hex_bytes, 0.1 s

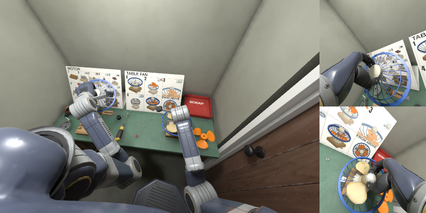R 105 592 377, 0 100 -1, 32 1 95, 25, tips 16 26 124, 25 66 125, 6 67 125, -10 40 59, -21 40 54. L -359 449 455, -20 84 50, 42 54 -73, 38, tips 15 -20 124, 23 -74 125, 6 -72 125, -10 -43 56, -22 -42 51. Base. Camera 740, 0 78 63, 100 0 0

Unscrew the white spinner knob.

7FB8008007F57FB579E33800800800800800800800800800800800800800800800800800800800800800C48800800800800800800800800800800800800800800800800800800
